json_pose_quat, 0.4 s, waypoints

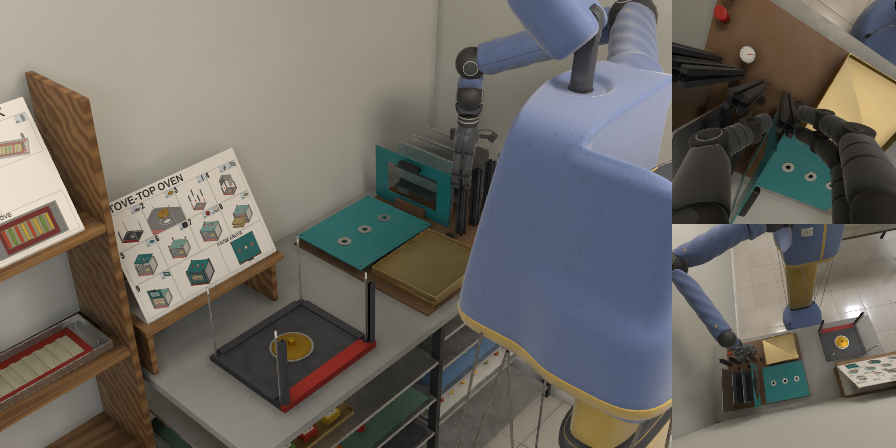R 670 -577 202, 0 -1 -100, -41 91 0, 32, tips 0 -28 177, 15 26 178, -15 26 178. Base. Camera -581 1253 1440, 59 -60 -54, -72 -69 -2
{"arm": {"position": [0.670, -0.577, 0.202], "rotation": [0.002, 0.208, -0.978, 0.002], "gripper": 0.032, "thumb": [0.000, -0.028, 0.177], "index": [0.015, 0.026, 0.178], "middle": [-0.015, 0.026, 0.178]}, "base": [0.000, 0.000, 0.000]}

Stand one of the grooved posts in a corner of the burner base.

{"arm": {"position": [0.670, -0.577, 0.199], "rotation": [0.000, 0.208, -0.978, 0.003], "index": [0.015, 0.026, 0.179], "middle": [-0.015, 0.027, 0.178]}}
